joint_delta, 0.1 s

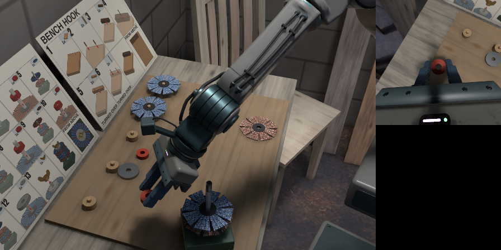R joints -33 43 32 87 -53 29 -136, 480 559 141, 37 42 -83, 76 -65 1, 31. Torso joints 529. Base. Camera 118 955 767, 43 -63 -65, -82 -57 1

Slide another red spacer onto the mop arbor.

R520432527556526516502469 B500500500
